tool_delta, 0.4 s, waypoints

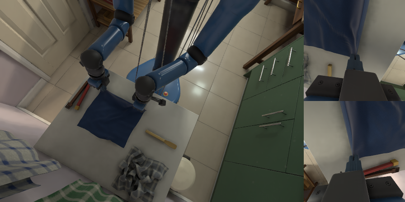R -201 694 281, -5 99 -11, -45 -12 -89, 2. L 2 694 178, -5 99 -11, 44 12 89, 2. Base. Camera 1521, 8 95 30, 100 -8 0

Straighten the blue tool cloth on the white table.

R500464520510500500503 L500536520490500500502 B501500500
